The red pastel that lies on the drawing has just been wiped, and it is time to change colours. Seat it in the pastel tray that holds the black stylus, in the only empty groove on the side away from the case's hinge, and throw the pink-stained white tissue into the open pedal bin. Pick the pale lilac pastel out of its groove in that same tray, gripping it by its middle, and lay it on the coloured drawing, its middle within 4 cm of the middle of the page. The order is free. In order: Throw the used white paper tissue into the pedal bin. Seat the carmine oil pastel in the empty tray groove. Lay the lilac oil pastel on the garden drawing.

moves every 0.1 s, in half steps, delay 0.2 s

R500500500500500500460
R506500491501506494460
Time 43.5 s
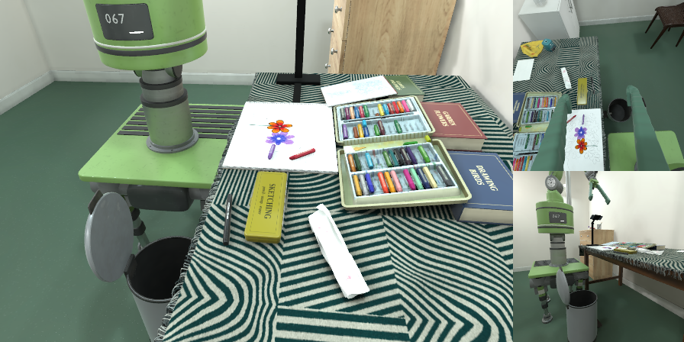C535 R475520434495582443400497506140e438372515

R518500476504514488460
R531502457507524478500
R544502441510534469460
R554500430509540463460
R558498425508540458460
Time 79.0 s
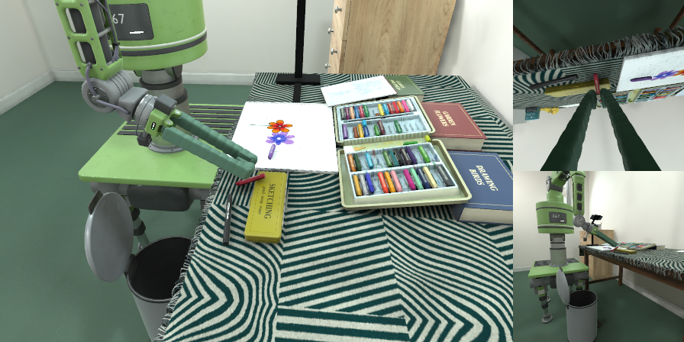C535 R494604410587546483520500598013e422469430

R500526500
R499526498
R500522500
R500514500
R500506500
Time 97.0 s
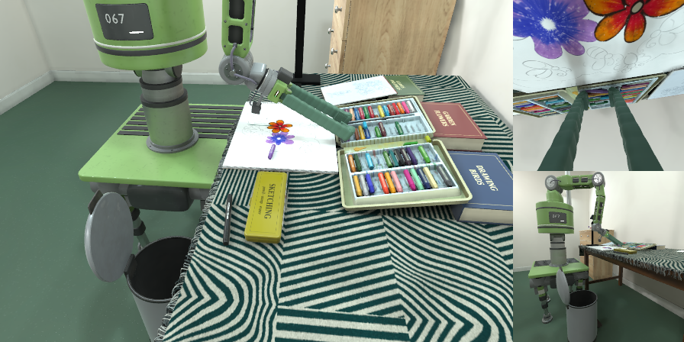C535 R557608459586550492511498599052e490471462

hold
hold
R500496493487502502500
R500488493472504502500
R501482494465504502500
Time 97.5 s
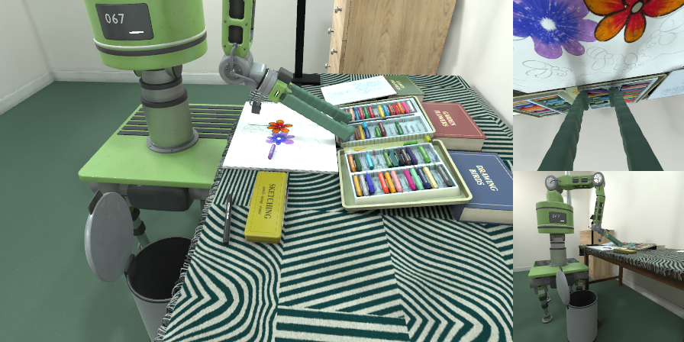C535 R557608459586550491511499599052e490471462

R498482497463502503500
R499482496464500500500
R501482497466498499500
R501482497471496500500
R501484494478496500500
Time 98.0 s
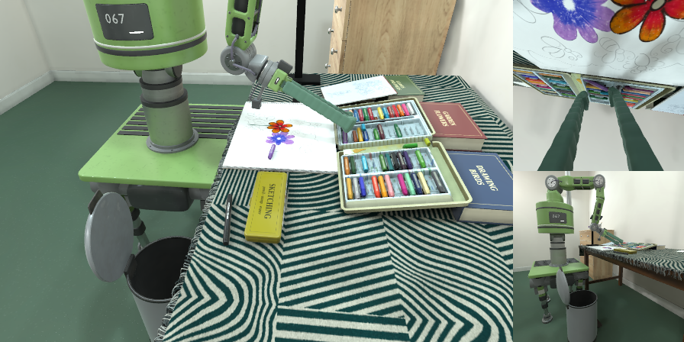C535 R557604458585546474512531594052e497470470

R502488492
R500492490502500499500
hold
R499498496503500501500
hold
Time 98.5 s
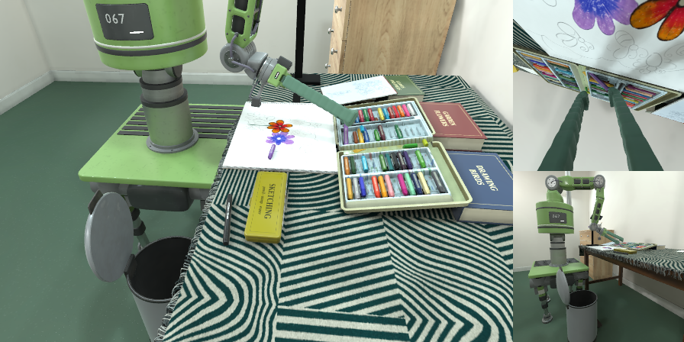C535 R557600456586543471510541590052e498469472

R500500500
R500500500497500499500
R502496499487500499500
R501490497477498499500
R499486498470496499500
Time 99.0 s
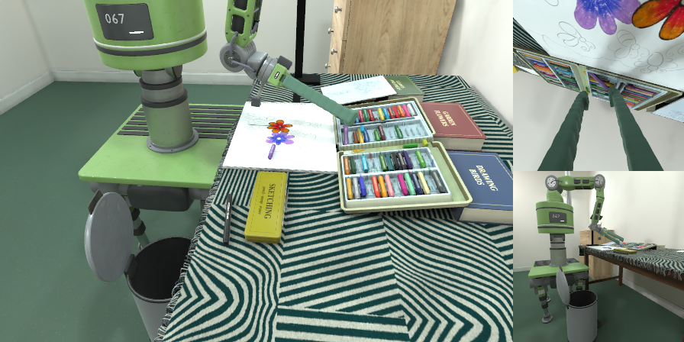C535 R557600456585543471510541590052e498469472

R500486500466496496500
R500486500468496495500
R501488497471494496500
R501490497476494497500
R499492496481496496500
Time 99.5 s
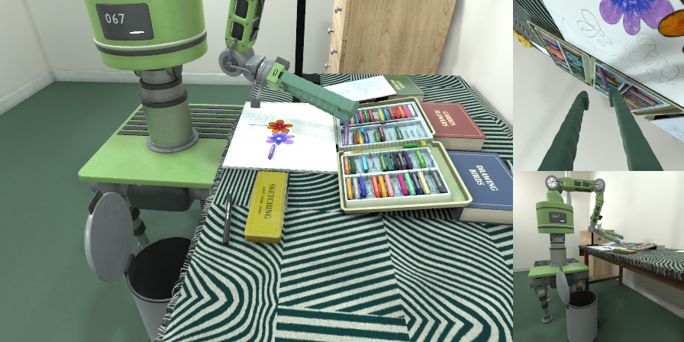C535 R557596456588531463508566575052e500475475

R499496498489498498500
hold
hold
hold
R500498500491500501500
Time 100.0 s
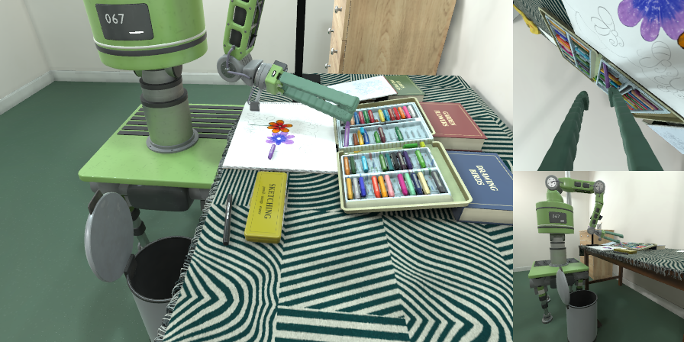C535 R557595455589526462507574567052e500479475

R501496497484500501500
R501494497482500502500
R499494498482500502500
R500494500482500502500
R499494498481500501500
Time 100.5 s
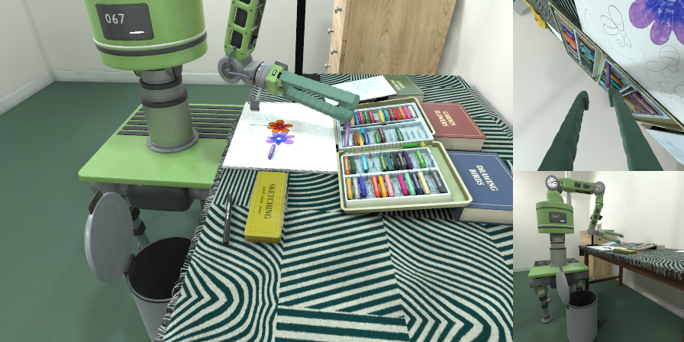C535 R557593455589523460506581558052e501480476

R499494498479500502500
R499496498481500503500
R500496500482500502500
R499496498484500501500
hold
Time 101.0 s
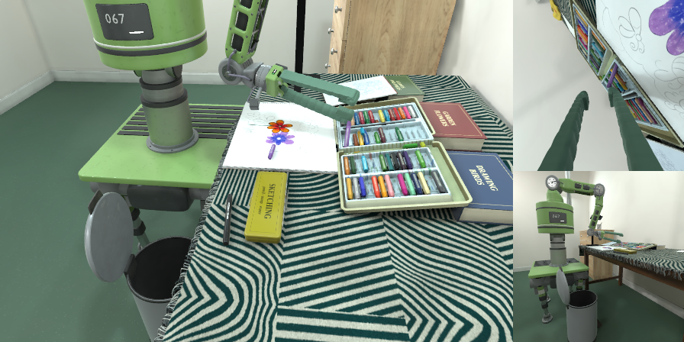C535 R557592454588518457503590543052e502483479

hold
hold
hold
R502500499499510503500
R502500499500518507500
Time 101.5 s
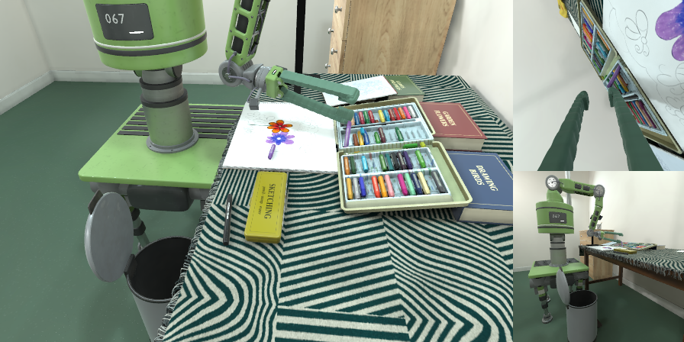C535 R557592454588515456503592538052e502485479

R501502502500524510500
R498502497502528511500
R498506497511524509500
R499510496517520508500
R499514488525516505500
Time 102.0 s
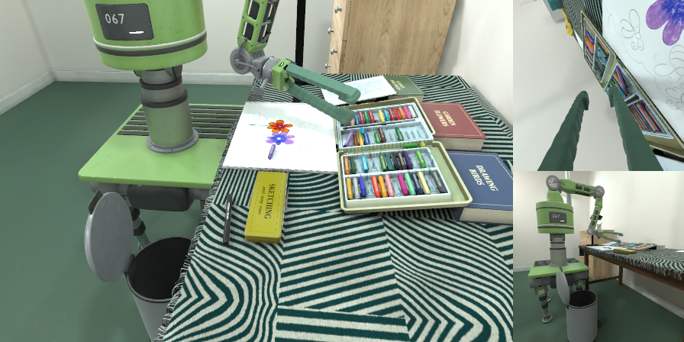C535 R557592454578522441503592539052e510480493

R500518486531512503500
R500520486534506501500
R500520486535502498500
R500520486537500497500
R501518487537498494500
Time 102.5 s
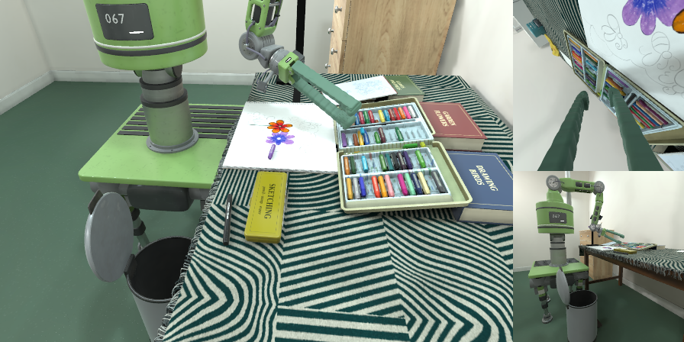C535 R557597450571540441506579561052e511469495

R499516488534494489500
R499516491530492484500
R499516496529490483500
R499516498528488481500
R498514501526490482500
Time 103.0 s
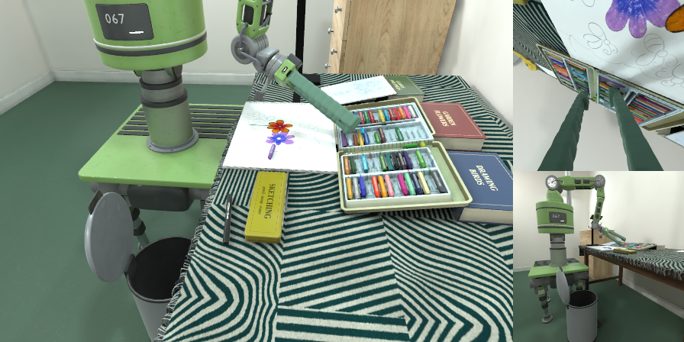C535 R557602447577548458511555583052e502465479

R498512501523492484500
R501506502513494491500
hold
hold
hold
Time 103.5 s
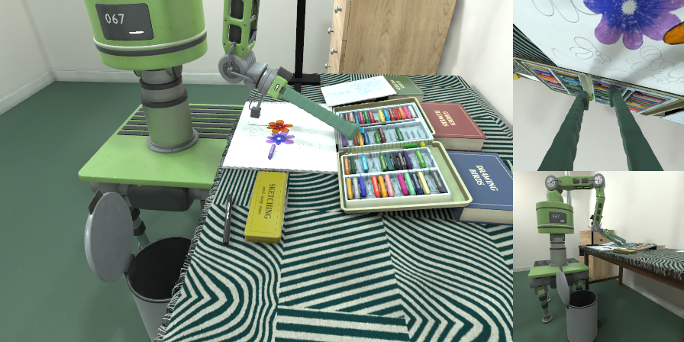C535 R557604447585544472511538592052e493472465

R496504505519502499508
R492506510539506497500
R490506510544506497500
R491506508538506499500
R495502506523502499500
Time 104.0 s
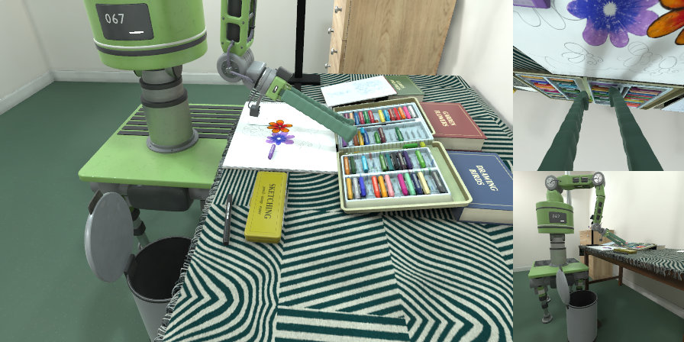C535 R556605449585547478514520597055e491470463

hold
R500500500501500502500
hold
hold
hold
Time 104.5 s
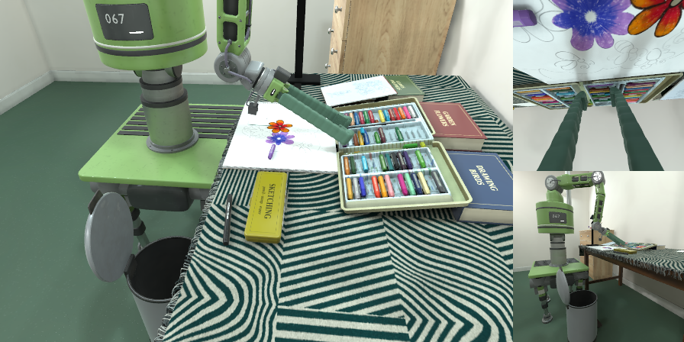C535 R555606450585550484516506599060e488468460

R503504501499500498504
R504508499497500499500
R504510499
R503508498
R502508499
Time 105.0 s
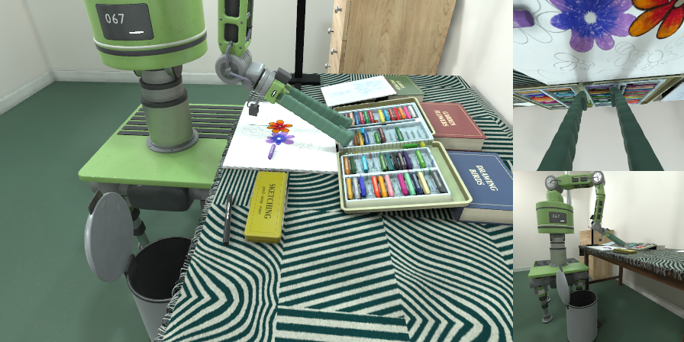C535 R555607450585550483516507599060e488469460

R500508500
hold
R500506500
hold
hold
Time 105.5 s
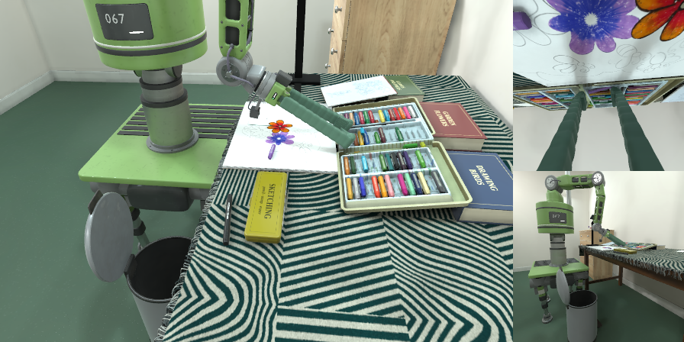C535 R556608449585549483516507599064e488471461

R501506502
R501504504
hold
R501504504
R501504504
R499504506
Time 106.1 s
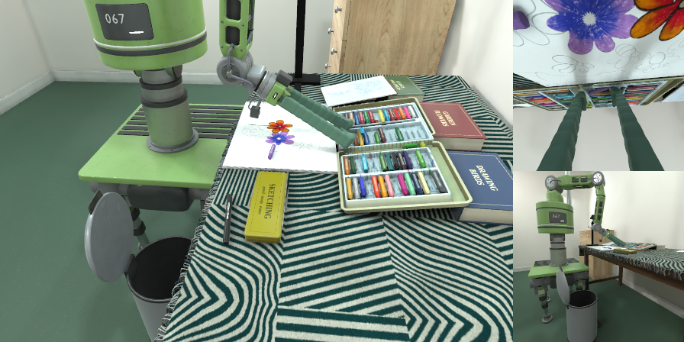C535 R556608450585550483516506599064e488471461

R498502504
R498502504
hold
hold
R500502507500500500492
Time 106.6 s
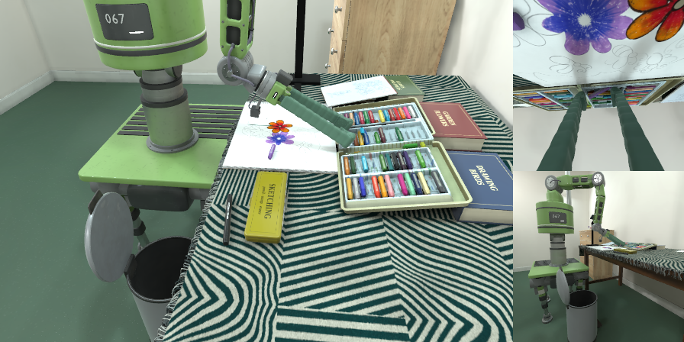C535 R556608451585550483516507599064e489471461

R501504512503500501500
R501504516
R502504518
R502504518
R504504517500498500500
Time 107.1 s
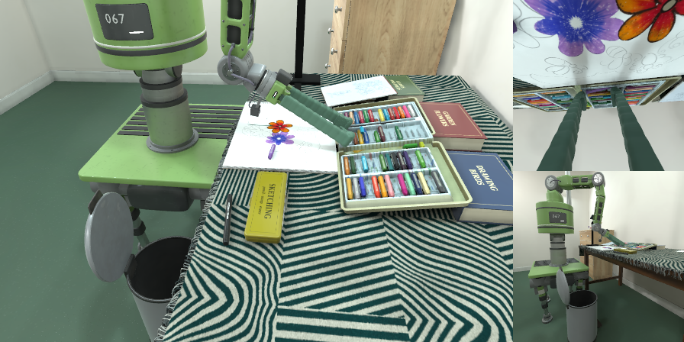C535 R556608452585550483516505599063e490471462

R503504515
R502502511
hold
R501504504
R502504503
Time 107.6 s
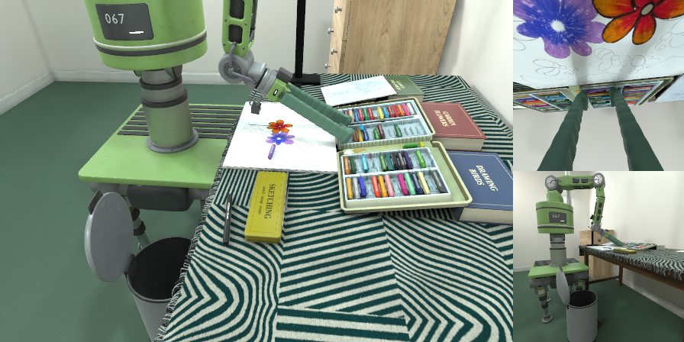C535 R556608456585550484515505599056e492471464

hold
hold
R499498503500498500504
R498490504503494501500
R498488508504494499500
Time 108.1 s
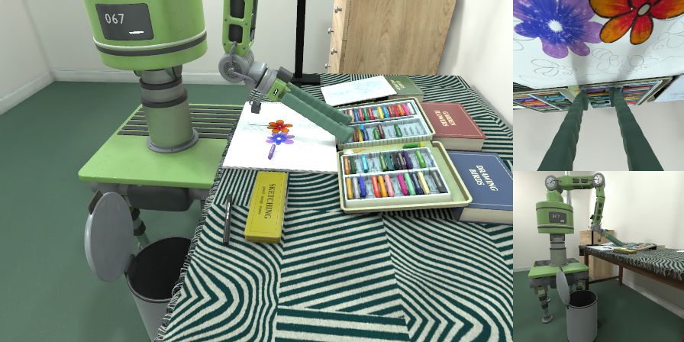C535 R557608457585550485515505599055e492471464

R500490510507498500500
R502496511509498499500
R503498508511498498500
hold
hold
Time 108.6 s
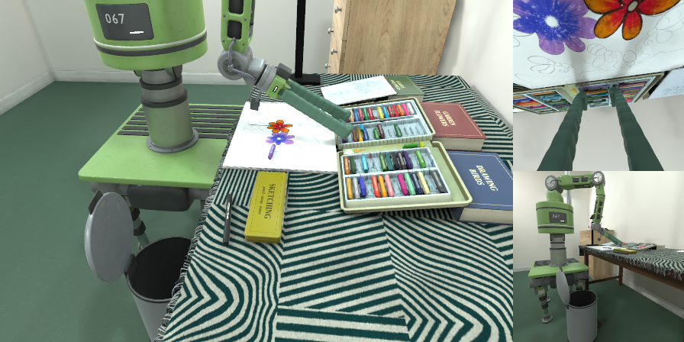C535 R556606459586550490512499599059e490468463

R501500502
hold
R500502500
R502508499502498499500
R503510498
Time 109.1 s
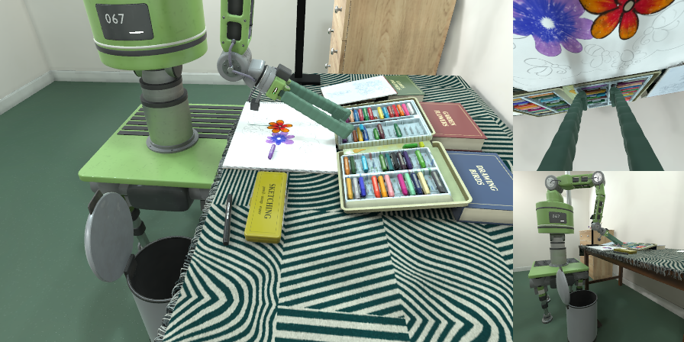C535 R556606460586550492512496599059e490469462

R503510498
hold
R499506503
hold
R501504504
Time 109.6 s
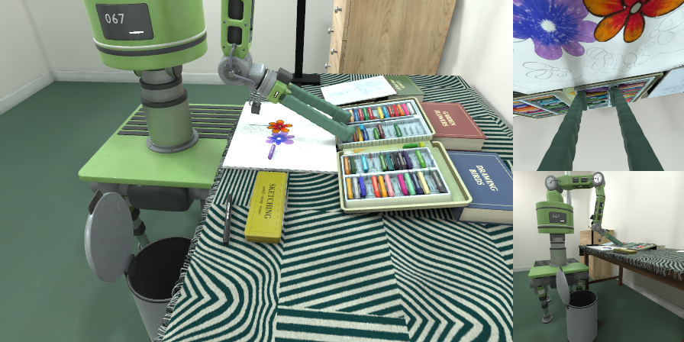C535 R557608459587549493511496599059e489471462

R502504506
R500504507
hold
R501504504
hold
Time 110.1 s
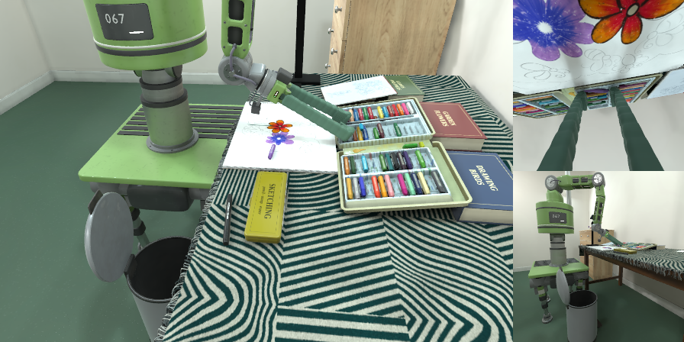C535 R557608460587549492511496599060e490471462

hold
hold
R500504500
hold
R499504498
hold
R501504497
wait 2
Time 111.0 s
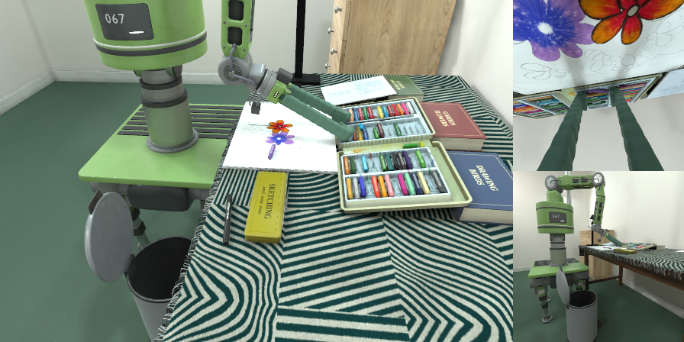C535 R557608460587549493510496599059e490471462

hold
hold
R498498501503500501500
R498492501507500500500
R499490506509498499500
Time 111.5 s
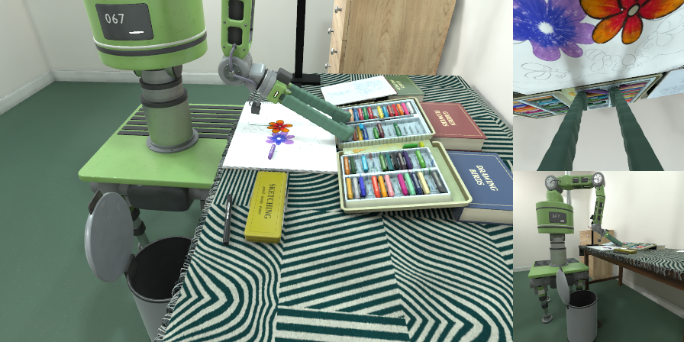C535 R557608460587549493511496599059e490471462

R500494507509498499500
R501502504509498499500
R501506502
R500506500
R501506502
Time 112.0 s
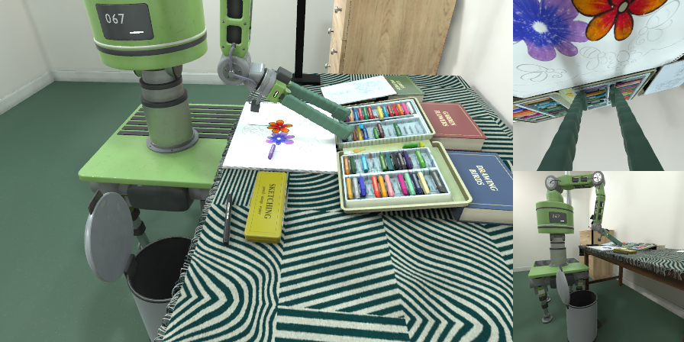C535 R557607461587549497509489599059e488470460

R501506502500500500500
R500506500498500501500
R501506497497500502500
R501506497496502501500
R499506496496502501500
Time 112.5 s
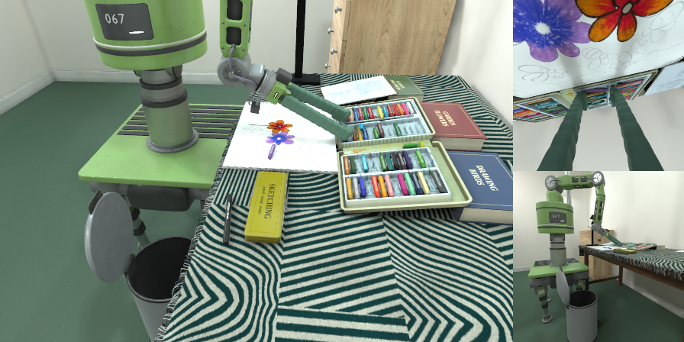C535 R557608461587549496510490599059e488471460

R501506497497500502500
R499506496497500502500
R499506496496502501500
hold
hold
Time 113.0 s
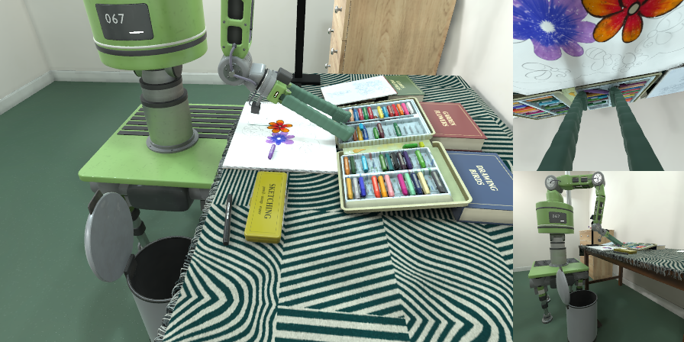C535 R557608460587550493510495599059e489471461

hold
hold
R500502500501500502490
hold
hold
hold
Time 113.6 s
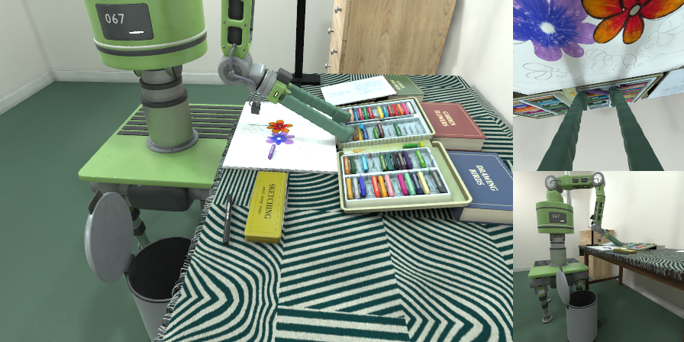C535 R557608460586550493511496599059e489471462

hold
hold
hold
hold
hold
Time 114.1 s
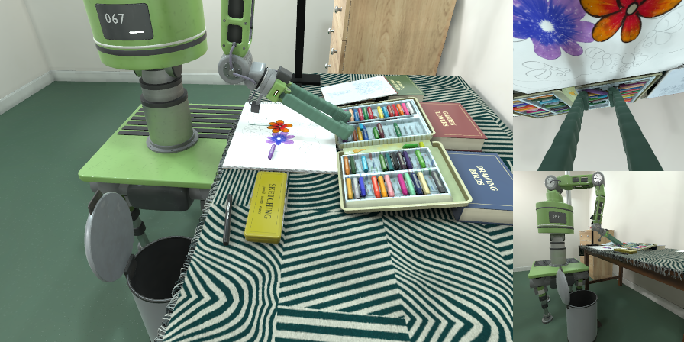C535 R557608460586550493511496599052e490470462

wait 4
R501506494500500500500
R500506493497500499500
R500504493496502501500
R500504493
R500504493498500501500
R500504493
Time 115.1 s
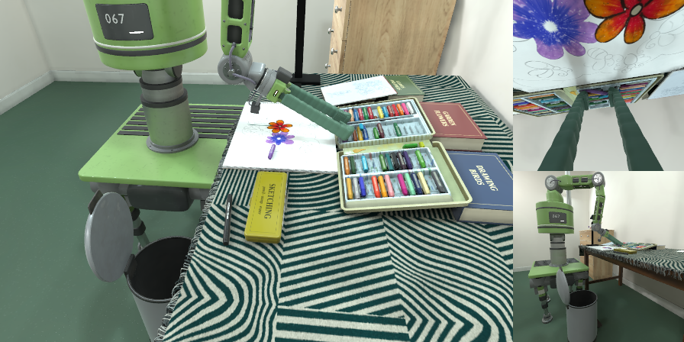C535 R557608459586550491511499599051e490471462

hold
hold
R501496497487502502500
R501488497471504503500
R501484502465504502500
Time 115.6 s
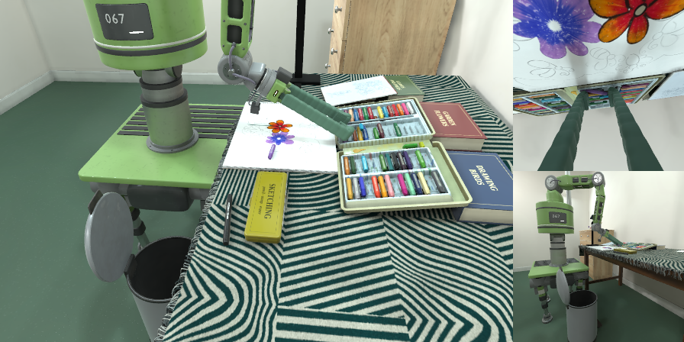C535 R557608459586550491511499599050e490471462

R500484500464502500500
R499488498470500501500
hold
hold
hold
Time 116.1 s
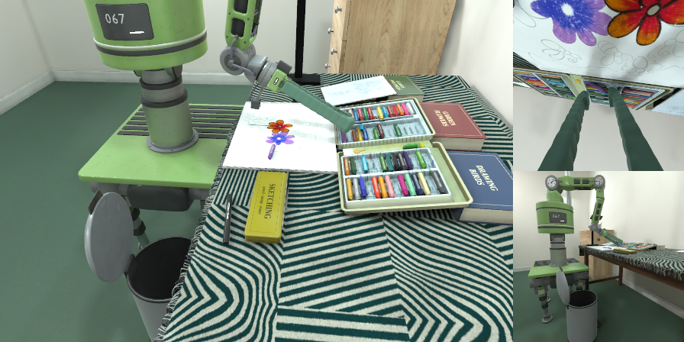C535 R557604458585547474512529595049e497470471

R500500500
R500498500496500501500
R499492498483498500500
R500488500470496499500
R503488501467496498500
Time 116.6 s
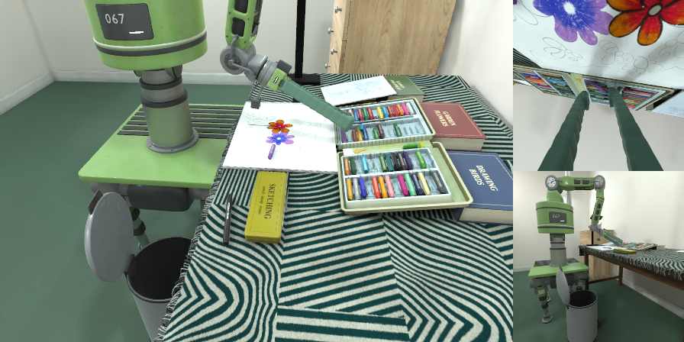C535 R557604458585546473512532594049e498470472

R503488501467496498500
R502490499467494498500
R502492499474496498500
R501496494492500498500
R499500488507502500500
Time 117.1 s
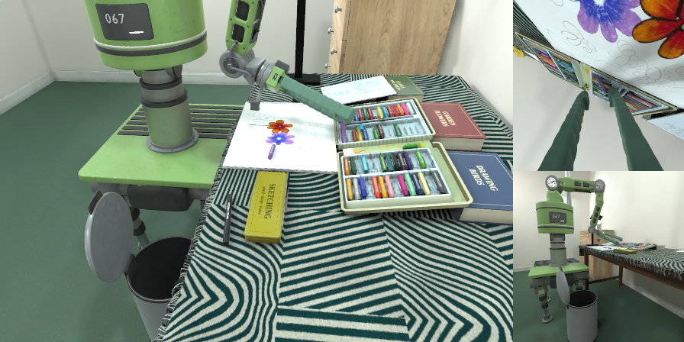C535 R557601458587536465508559581049e501476476

R500504483516502502500
R500510483520502501500
R503512486523502501500
R501512487523502501500
R499512488523502501500
